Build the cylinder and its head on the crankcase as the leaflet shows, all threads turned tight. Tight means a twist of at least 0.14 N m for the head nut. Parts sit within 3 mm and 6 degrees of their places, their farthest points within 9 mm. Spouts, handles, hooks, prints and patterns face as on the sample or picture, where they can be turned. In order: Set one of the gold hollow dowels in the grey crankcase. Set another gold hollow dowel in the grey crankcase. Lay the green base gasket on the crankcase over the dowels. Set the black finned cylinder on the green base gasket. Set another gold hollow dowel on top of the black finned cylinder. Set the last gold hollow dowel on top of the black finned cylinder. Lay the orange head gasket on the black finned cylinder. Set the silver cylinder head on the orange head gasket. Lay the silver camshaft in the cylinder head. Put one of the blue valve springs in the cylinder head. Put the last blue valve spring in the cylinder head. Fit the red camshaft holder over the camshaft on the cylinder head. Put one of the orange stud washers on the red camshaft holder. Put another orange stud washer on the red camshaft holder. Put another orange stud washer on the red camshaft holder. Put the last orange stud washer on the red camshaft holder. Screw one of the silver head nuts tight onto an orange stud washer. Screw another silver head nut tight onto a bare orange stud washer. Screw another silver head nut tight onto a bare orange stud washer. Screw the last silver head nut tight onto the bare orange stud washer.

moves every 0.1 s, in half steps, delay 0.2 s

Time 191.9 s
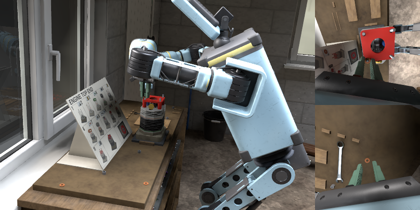C517 R494650741500600500467500594030e565570748 L493609633502600505586501449017e492555553

L500518500
L500514500
hold
hold
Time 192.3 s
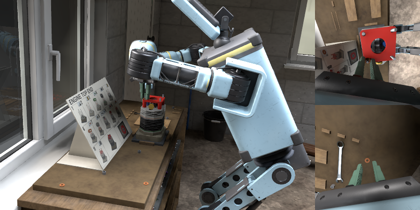C517 R494650741500600500467500594030e565570748 L493611633502600505586501449017e492556553

L500502500500500500510
L500502500500500500507
hold
hold
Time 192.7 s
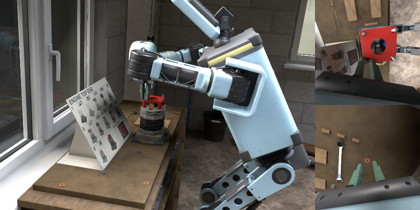C517 R494650741500600500467500594030e565570748 L493611633502600505586501449024e492556553

L498488499
L499466498500498500500
L492452477500486500506
L478456444500466500500
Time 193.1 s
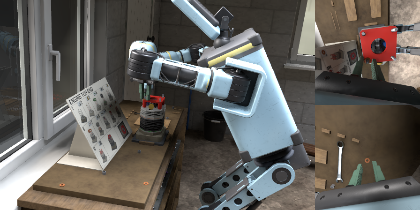C517 R494650741500600500467500594030e565570748 L493611633502600504586501449024e492556553

L466478418500456500500
L463504405498456499500e507492411
L464524401498460499500e510506408
L466532402498462501500e514514409
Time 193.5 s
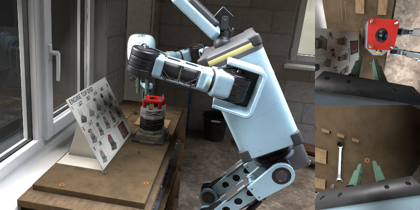C517 R494650741500600500467500594030e565570748 L489602622501600505595501469030e492552542

L466538402498464501500
L465538406498466499500
L465538406498466499500
L468536404498466499500
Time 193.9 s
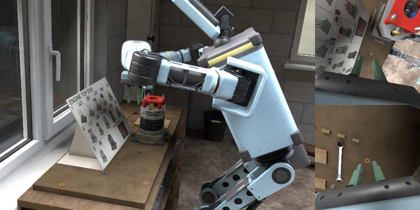C517 R494650741500600500467500594030e565569748 L481609600499600504600501498030e495554522

L468536404498466499500
L466538404498464499500e537518431
L465538406500464500500e536516441
L465536406500464500500e537518446
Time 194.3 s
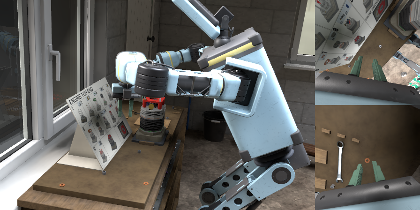C517 R494650741500600500467500594030e565569748 L474617579499600503597501524030e502560505

L466536404498466499500e535516454
L466538404498466499500
L463538405498466499500
L460538409498468499500
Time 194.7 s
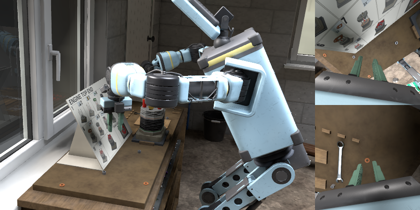C517 R494650741500600500467500594030e565569748 L467625557499600502587500549030e510563493

L453538413498472501500
L443542418499476502500
L433542426500482500500e492512508
L426542435500490500500e475510524
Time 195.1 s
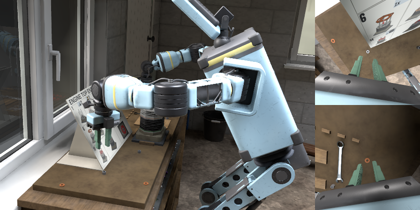C517 R494650741500600500467500594030e565569748 L458634537499600500573501569030e516567487

L418540443498494499500
L417540447
L425536455499498502500
L440526467
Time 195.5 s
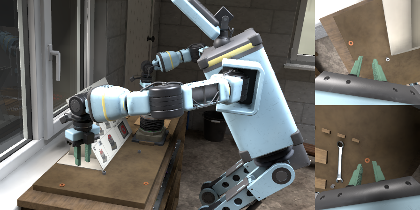C517 R494650741500600500467500594030e565569748 L443643521500600500565500576030e512571491

L462516481
L485506496
hold
hold
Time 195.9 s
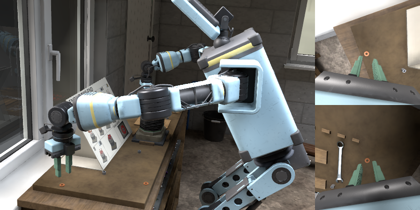C517 R494650741500600500467500594030e565569748 L430649513499600500565501576030e504576501

hold
R500516500
R502532501
R502540501
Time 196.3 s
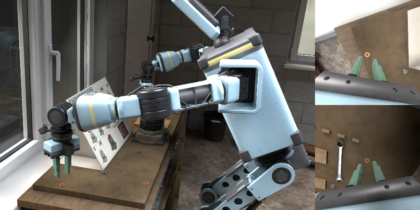C517 R494650741500600500467500594030e565569748 L430649513499600499565501576030e504576502

R500538500498500499500
R501532498
R500522500500500500500
R500512500
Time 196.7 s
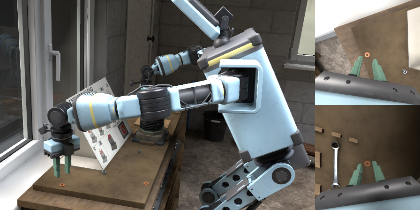C517 R494658741501600499467501594030e564573747 L430649513499600499565501576030e504576502

hold
hold
R500504500500500500483
hold
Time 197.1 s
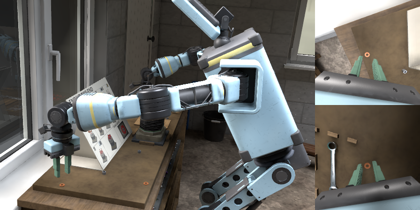C517 R494660741501600499467501594030e563574746 L430649513499600499565501576030e504576502

hold
L498500499
hold
R500504500500500500496
hold
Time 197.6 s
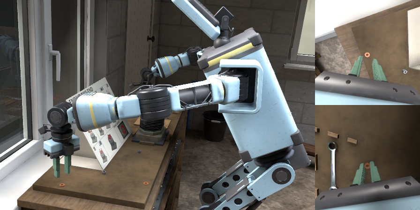C517 R494660741501600499467501594016e563574746 L430649513499600499565501576030e504576502

hold
R502480494500498500500
R503456482500492500500
R504440454500482500500
R510438424500472500500
R510438409500466500500e500470500
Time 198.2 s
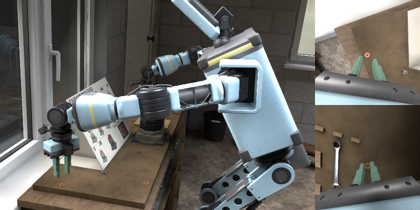C517 R494656739500600499464501593016e564572747 L429649513499600499565501576030e504576502

R509438405500466500500e491466495
R509438405499466498500
R511440406499464498500
R511440406498464499500
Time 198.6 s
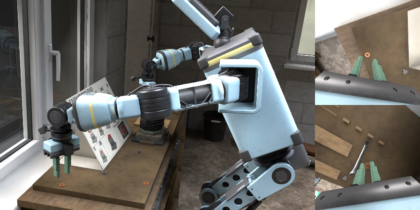C517 R496642721500600500444500583016e565566747 L430649513499600499565501576030e504576502

R511438406500466500500
R511440406500466500500
R509440405498464499500e460468473
R511440406499464498500e457462468
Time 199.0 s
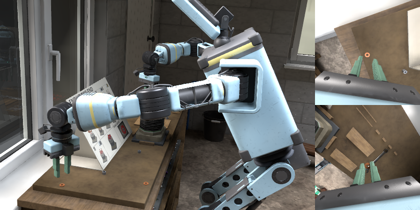C517 R499629700500600500424500565016e559561744 L430649513499600499565501576030e504576502

R511438406500466500500e453462460
R513440406500466500500e452466456
R509440405498466499500e451466452 L500498500
R502452401499470498500e447468444
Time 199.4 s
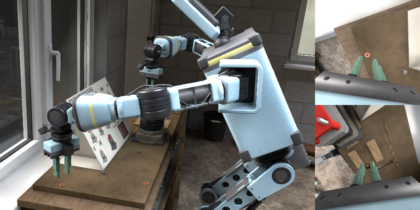C517 R501615680501600500409501542016e550553738 L430650513499600499565501576030e504576502

R491462402500478500500e443474435
R487476418500488500500e452484441
R485490442500494500500e466488456
R489498470
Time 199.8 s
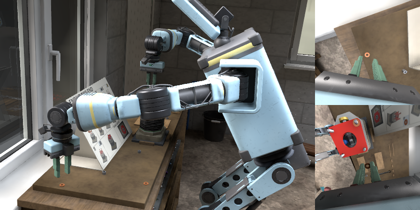C517 R501604659501600500402501521016e538546725 L430649513499600499565501576030e504576502

hold
hold
hold
R500516500
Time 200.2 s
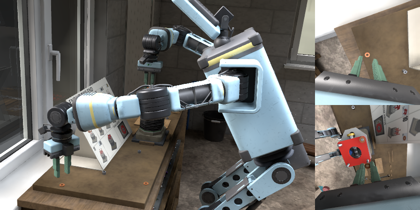C517 R499603651501600500402501518016e534544718 L430649513499600499565501576030e504576502

R499532502
R499534502
R500524500
R500514500
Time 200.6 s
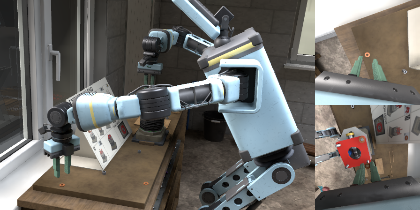C517 R499606651501600500402501518016e533546719 L430649513499600499565501576030e504576502

hold
hold
hold
R500510500
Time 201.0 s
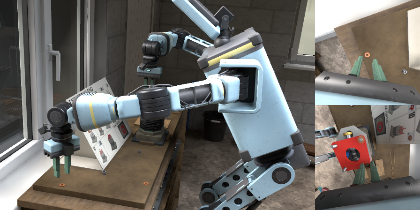C517 R499610651501600500402501518016e533548719 L430649513499600499565501576030e504576502

R500518500
R500514500
hold
hold
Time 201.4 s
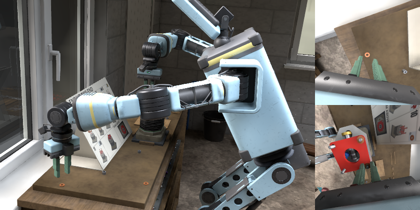C517 R499612651501600500402501518016e532549719 L430649513499600499565501576030e504576502

R500502500498500499510
R500502500498500499508
hold
hold
R499490502
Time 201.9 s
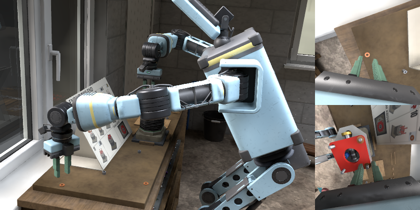C517 R499612651501600499402501518024e533550719 L430649513499600499565501576030e504576502

R501466502500502500500
R513454522499508502500
R531460554502518501500e547478548
R547474581500526500500e567486566
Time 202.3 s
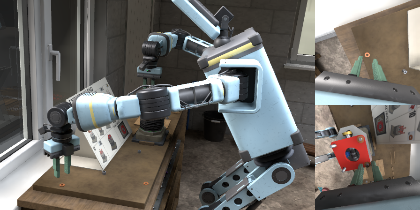C517 R499609651501600499402502519024e533548719 L430649513499600499565501576030e504576502

R552484591500528500500e580496573
R555490596500528500500
R555494596501526498500
R555498596501524498500
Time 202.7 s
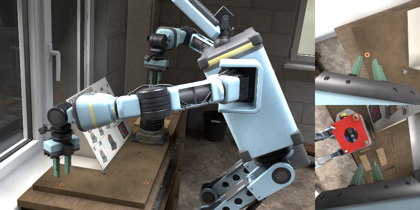C517 R508602667500600499406500535024e547545733 L430649513499600499565501576030e504576502

R555500596502522499500
R555500596502522499500
R555498596501522498500e608532537
R555498596501522498500e610534530
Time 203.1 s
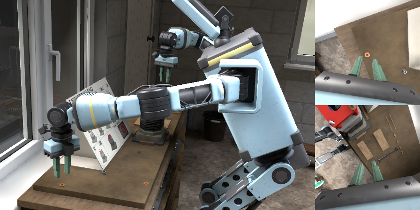C517 R520602687501600500415501552024e568551747 L430649513499600499565501576030e504576502

R554500593502522501500
R547500581502518501500
R537500562501514498500
R523500539501510498500
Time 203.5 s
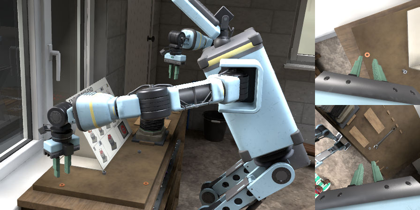C517 R532602708500600500425501566024e592559753 L430649513499600499565501576030e504575502

R508500517
hold
hold
hold
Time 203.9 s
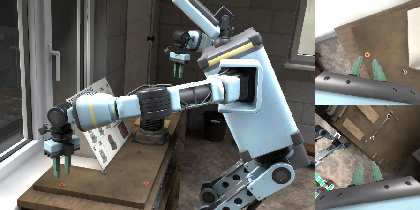C517 R538602717501600499430501571024e602564754 L430649513499600499565501576030e504576502

L500516500
L498534499
L498542499
L498538499
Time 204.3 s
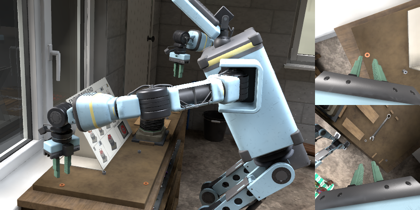C517 R538601717501600500430501571024e602564754 L430650513499600499565501576030e504576502

L500530500
L500524500
L500514500
hold
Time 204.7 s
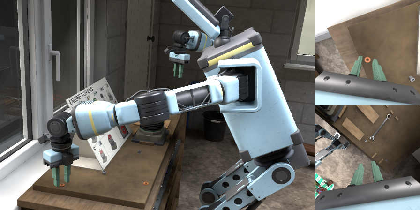C517 R537601717501600500430501571024e602564754 L429659513499600499565501576030e503580505

L500504500500500500483
hold
hold
hold
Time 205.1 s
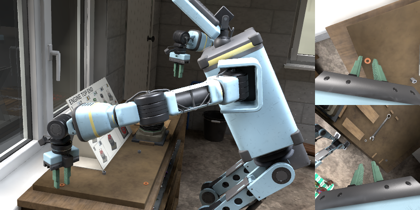C517 R538601717501600500430501571024e602564754 L429660513499600500565501576026e503581505

hold
L500504500500500500496
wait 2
L504482501
L512460508
L535446522
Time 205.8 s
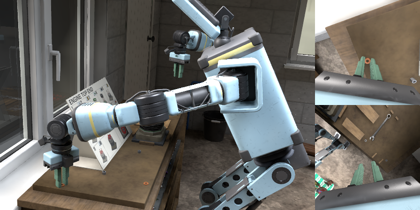C517 R538602717501600500430501571024e602564754 L429660513499600499565501576016e503581505

L558448538
L570448548
L575446551
L575448551
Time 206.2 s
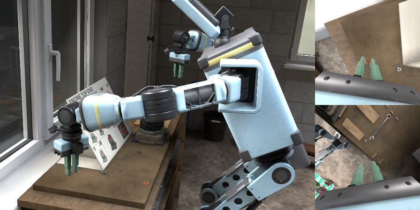C517 R538601717501600500430501571024e602564754 L438649519498600499565502576016e508575496

L575448551
L574448555501502498500e523474477
L573450559501506498500
L570454564501512498500
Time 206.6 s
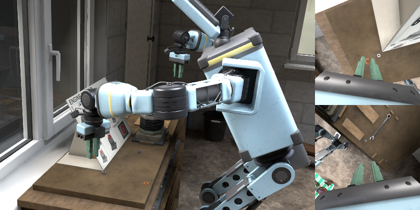C517 R538601717501600500430501571024e602564754 L454637531498600500565502576016e516569487

L564458571501520498500
L558462578501526498500
L554468585500532500500
L549472588500538500500e465480538
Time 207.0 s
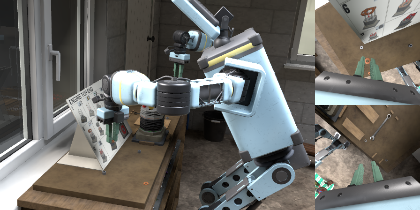C517 R538601717501600500430501571024e602564754 L469628546499600500573501568016e518565485

L546472589500540500500
L546474589501540498500
L544474589501540498500
L544474589501540498500
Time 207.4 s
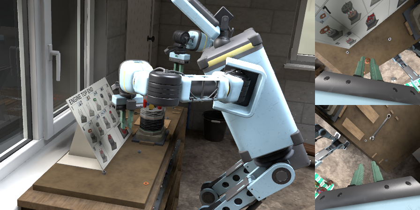C517 R538601717501600500430501571024e602564754 L479621566498600500589502545016e511561493

L544474591500540500500e460478570
L546476589500540500500e464476573
L544474589502540501500e467480578
L544474589501540498500e471480585
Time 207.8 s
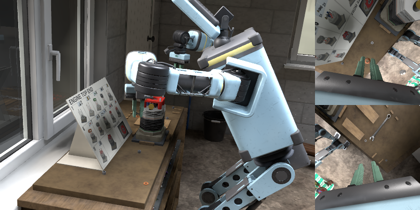C517 R537601717501600500430501571024e602564754 L489615586499600500599501516016e501558507

L544474591501540498500
L546474591500540500500
L544472589502540501500
L544476589502540501500
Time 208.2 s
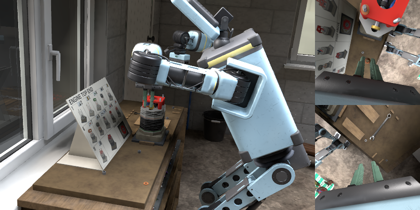C517 R538602717501600500430501571024e601565754 L499610606500600501599500485016e495553526

L542476584500538500500
L535480570500530500500e502484575
L524486550502522499500e505484549
L512492526502512499500e503494526
